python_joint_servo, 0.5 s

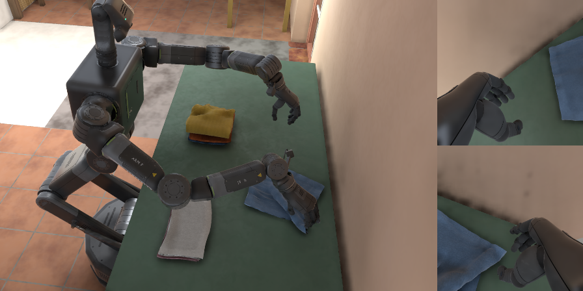R joints 71 27 -56 61 32 -71 47, 705 -270 868, 4 -1 -100, 94 -33 4, 52, tips 15 19 124, 21 103 125, 4 67 125, -12 75 122, -28 77 109. L joints 85 18 -64 72 52 -89 46, 629 86 977, -13 0 -99, -99 0 13, 40, tips 15 -19 124, 21 -74 125, 4 -75 125, -12 -74 121, -28 -76 109. Torso joints 254. Base. Camera 513 -1055 1878, -8 73 -68, 99 13 2
right.servo_j([1.240, 0.473, -0.969, 1.060, 0.564, -1.230, 0.820])
right.gripper.move(0.052)
right.move_thumb(0.015, 0.019, 0.124)
right.move_index(0.021, 0.103, 0.125)
right.move_middle(0.004, 0.067, 0.125)
right.move_ring(-0.012, 0.075, 0.122)
right.move_little(-0.028, 0.077, 0.109)
left.servo_j([1.490, 0.313, -1.112, 1.255, 0.907, -1.554, 0.799])
left.gripper.move(0.040)
left.move_thumb(0.015, -0.019, 0.124)
left.move_index(0.021, -0.074, 0.125)
left.move_middle(0.004, -0.075, 0.125)
left.move_ring(-0.012, -0.074, 0.121)
left.move_little(-0.028, -0.076, 0.109)
torso.move(0.254)
base.move(0.000, 0.000, 0.000)

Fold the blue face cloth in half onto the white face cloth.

right.servo_j([1.303, 0.556, -0.944, 1.246, 0.728, -1.430, 0.733])
right.gripper.move(0.051)
right.move_middle(0.004, 0.068, 0.125)
right.move_ring(-0.012, 0.074, 0.122)
right.move_little(-0.028, 0.076, 0.109)
left.gripper.move(0.041)
left.move_middle(0.003, -0.076, 0.125)
left.move_little(-0.028, -0.077, 0.109)
